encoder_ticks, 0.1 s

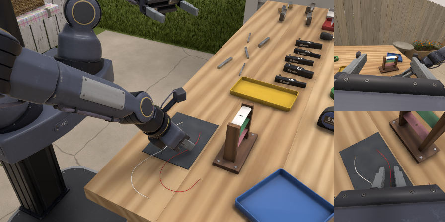R joints 14 59 32 108 79 -12 35, 498 19 831, 32 55 -77, 87 -49 1, 22. L joints 45 -2 -5 146 95 70 22, 370 250 1081, 88 -46 -7, -46 -89 6, 110. Torso joints 512. Camera 735 -551 1392, -37 72 -60, 90 44 -2
2209,2717,2414,3276,2943,1909,2441,22,2556,2028,1993,3711,3128,2848,2297,110,512

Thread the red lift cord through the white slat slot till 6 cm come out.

2211,2728,2415,3269,2928,1907,2448,22,2556,2028,1993,3711,3128,2848,2297,110,512
